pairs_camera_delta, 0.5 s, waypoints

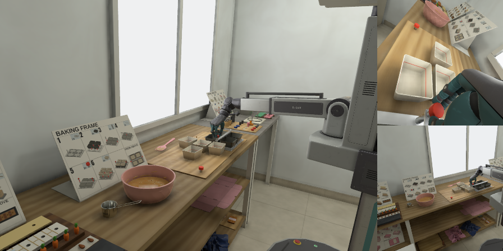R 185 65 1676, -4 97 25, -79 12 -60, 17, tips 14 31 122, 24 63 123, 6 63 123, -8 28 64, -17 31 56. Base. Camera 570, 4 -97 -25

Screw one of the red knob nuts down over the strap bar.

position x=+0 y=+0 z=+0 rotation rx=+0.1 ry=+0.0 rz=-0.1 grip=-15 thumb thumb_x=+3 thumb_y=+18 thumb_z=-6 index index_x=-2 index_y=-9 index_z=-2 middle middle_x=-1 middle_y=-9 middle_z=-3 ring ring_x=+0 ring_y=+0 ring_z=-1 little little_x=+1 little_y=+0 little_z=+1 | base forward=+0 left=+0 turn_left=+0.0
